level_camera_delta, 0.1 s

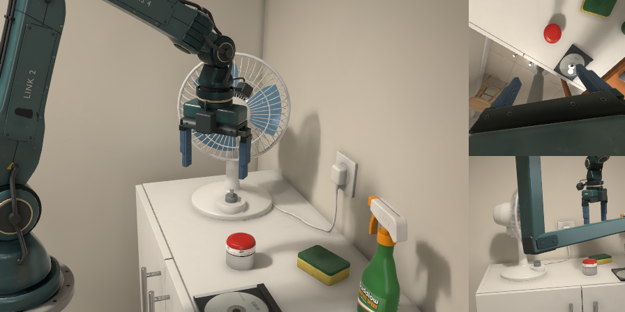R -28 389 949, 0 100 0, 89 0 -45, 110. Camera 1426, 1 36 93, 100 -3 0

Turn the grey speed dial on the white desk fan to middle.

hold
